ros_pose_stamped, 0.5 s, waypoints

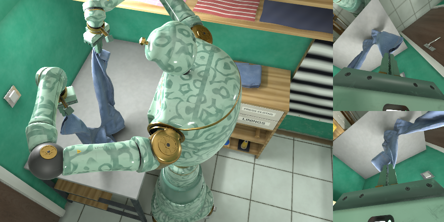R 445 -191 637, 16 0 -99, 27 96 5, 3. L 438 144 631, 14 0 -99, 75 65 11, 3. Base. Camera -107 565 1501, 17 -51 -84, -96 -28 -2
right_pose: {position: {x: 0.4452, y: -0.1907, z: 0.6370}, orientation: {x: 0.135, y: 0.988, z: 0.013, w: 0.079}}
right_gripper: {position: 0.0031}
left_pose: {position: {x: 0.4383, y: 0.1443, z: 0.6313}, orientation: {x: 0.417, y: 0.906, z: 0.029, w: 0.065}}
left_gripper: {position: 0.0030}
base: {forward: 0.0000, left: 0.0000, turn_left: 0.000}

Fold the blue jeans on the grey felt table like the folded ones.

right_pose: {position: {x: 0.5083, y: -0.1932, z: 0.5970}, orientation: {x: 0.135, y: 0.987, z: 0.014, w: 0.085}}
right_gripper: {position: 0.0000}
left_pose: {position: {x: 0.5015, y: 0.1418, z: 0.5913}, orientation: {x: 0.416, y: 0.906, z: 0.032, w: 0.072}}
left_gripper: {position: 0.0000}
base: {forward: -0.0001, left: 0.0000, turn_left: 0.000}
